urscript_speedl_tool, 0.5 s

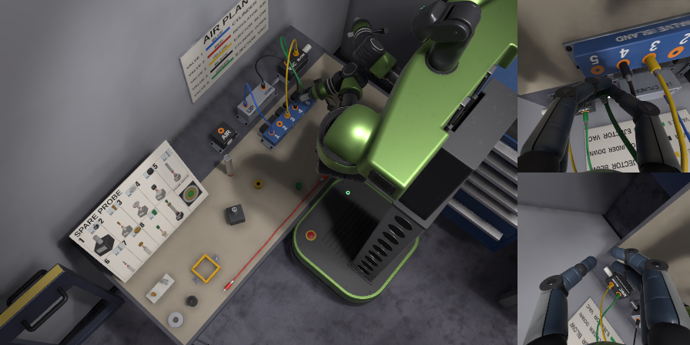R 307 1604 1107, 6 86 50, 16 49 -86, 20, tips 0 -19 145, 12 18 147, -12 18 147. L 129 1775 969, -45 84 29, -78 -22 -58, 0, tips 0 10 145, 12 2 142, -12 -13 146. Base. Camera 1862, -2 94 35, 100 2 0

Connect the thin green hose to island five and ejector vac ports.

speedl(in_tool([0.000, 0.000, 0.000, 0.00, 0.00, 0.00]), a=5) # right
rq_move(215) # right
set_thumb([0.000, 0.000, 0.000]) # right
set_index([0.000, 0.000, 0.000]) # right
set_middle([0.000, 0.000, 0.000]) # right
speedl(in_tool([0.003, -0.004, 0.006, -0.09, 0.18, 0.05]), a=5) # left
rq_move(255) # left
set_thumb([0.000, 0.000, 0.000]) # left
set_index([0.000, 0.000, 0.000]) # left
set_middle([0.000, 0.000, 0.000]) # left
set_base([0.000, 0.000, 0.000])
